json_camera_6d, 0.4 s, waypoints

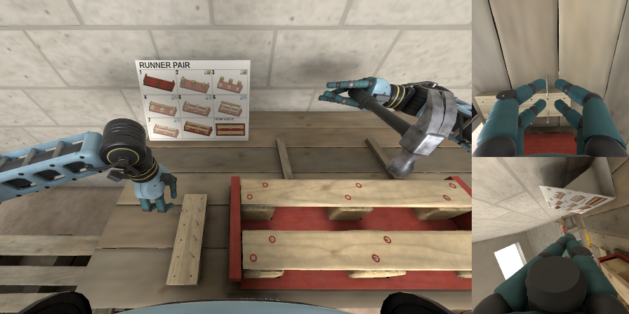R 273 -192 484, -97 -19 16, -8 84 53, 0, tips 19 21 128, 19 30 141, -19 10 139, -19 -12 140. L -194 117 469, 0 64 77, 6 -77 63, 13, tips 19 14 131, 19 -15 131, -19 -14 131, -19 14 131. Base. Head 0 50. Camera 489, 0 -63 -77
{"right": {"position": [0.273, -0.192, 0.484], "rotation": [0.237, -0.500, 0.833, -0.081, 0.844, 0.530], "gripper": 0.000, "thumb": [0.019, 0.021, 0.128], "index": [0.019, 0.030, 0.141], "middle": [-0.019, 0.010, 0.139], "ring": [-0.019, -0.012, 0.140]}, "left": {"position": [-0.194, 0.117, 0.469], "rotation": [-0.998, -0.047, 0.039, 0.061, -0.771, 0.634], "gripper": 0.013, "thumb": [0.019, 0.014, 0.131], "index": [0.019, -0.015, 0.131], "middle": [-0.019, -0.014, 0.131], "ring": [-0.019, 0.014, 0.131]}, "base": [0.000, 0.000, 0.000], "head": [0.002, 0.880]}

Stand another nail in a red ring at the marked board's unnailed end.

{"right": {"position": [0.272, -0.193, 0.483], "rotation": [0.238, -0.463, 0.854, -0.079, 0.867, 0.492], "gripper": 0.000, "thumb": [0.019, 0.053, 0.095], "index": [0.019, -0.030, 0.120], "middle": [-0.020, 0.000, 0.137], "ring": [-0.019, -0.012, 0.140]}, "left": {"position": [-0.195, 0.117, 0.470], "rotation": [-1.000, -0.004, 0.004, 0.006, -0.772, 0.636], "gripper": 0.013, "thumb": [0.019, 0.014, 0.131], "index": [0.019, -0.015, 0.131], "middle": [-0.019, -0.014, 0.131], "ring": [-0.019, 0.014, 0.131]}, "base": [0.000, 0.000, 0.000], "head": [0.000, 0.881]}
